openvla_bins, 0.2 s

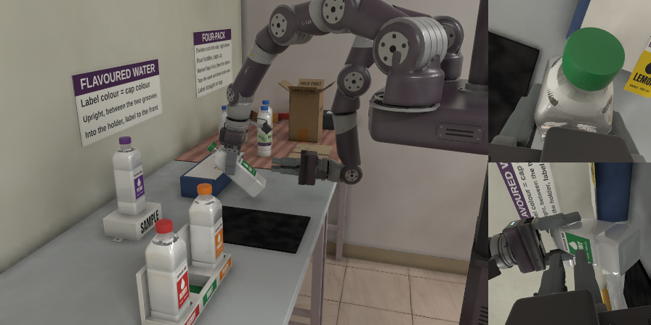R 95 7 1298, -99 -9 9, -6 93 35, 14. L -36 12 1298, -11 92 38, 15 -37 92, 58. Base. Camera 544, -2 -95 -32

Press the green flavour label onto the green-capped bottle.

136 117 137 122 136 115 65 132 132 100 138 145 140 138 128 128 128
